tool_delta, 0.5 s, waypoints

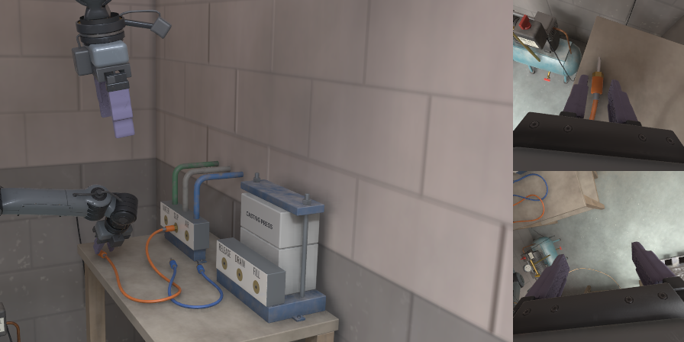R -213 131 959, 9 97 22, 41 17 -90, 94. L -425 613 1725, -41 72 56, 81 0 59, 32. Base. Camera 648, 1 21 98, 100 -3 0

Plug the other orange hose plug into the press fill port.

L496501521499501501500 B500500499
